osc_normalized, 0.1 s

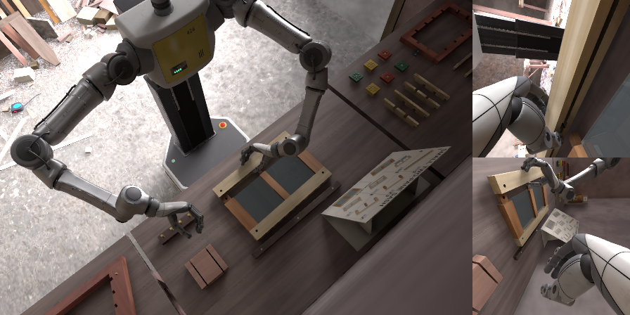R 627 -367 232, 78 -7 -62, 8 100 -1, 18, tips 16 33 134, 25 68 135, 6 68 135, -11 68 131. L 488 -14 32, 2 -71 -70, 100 2 0, 41, tips 14 -23 134, 25 -80 135, 6 -80 135, -11 -73 131. Base. Camera 1029 -380 1388, -40 23 -89, 62 78 -8

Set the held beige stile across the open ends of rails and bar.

[0.000, 0.000, 0.000, 0.000, 0.000, 0.000, 0.64, 0.000, 0.000, 0.000, 0.000, 0.000, 0.000, 0.000, 0.000, 0.000, 0.000, 0.000, 0.000, 0.031, -0.001, 0.006, 0.000, 0.000, 0.000, 0.50, 0.000, 0.000, 0.000, 0.000, 0.000, 0.000, 0.000, 0.000, 0.000, 0.000, 0.000, 0.000, 0.000, 0.000, 0.000]
